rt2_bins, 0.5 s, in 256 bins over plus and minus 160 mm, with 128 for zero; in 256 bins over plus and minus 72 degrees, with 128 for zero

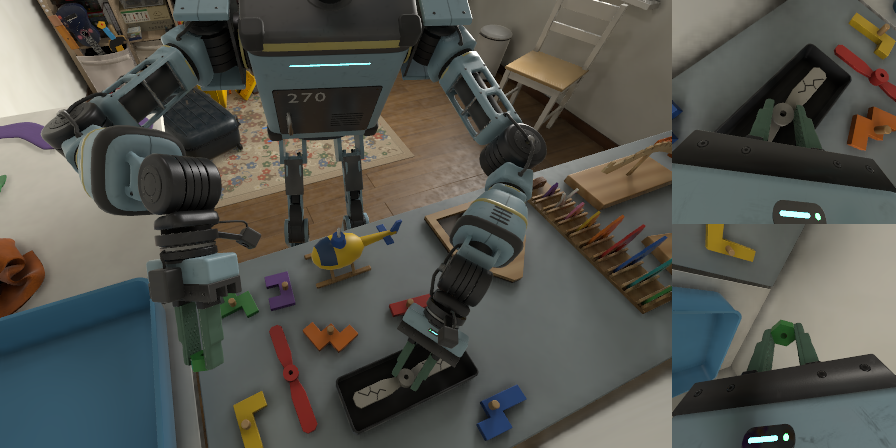R 714 -215 271, 77 4 -64, 34 82 46, 29. L 718 85 44, 52 -48 -71, -68 -73 -1, 29. Base. Camera 855 -78 686, -62 9 -78, 12 99 2

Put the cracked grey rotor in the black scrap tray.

0 128 128 128 128 128 128 212 128 128 112 128 128 128 215 128 128 128
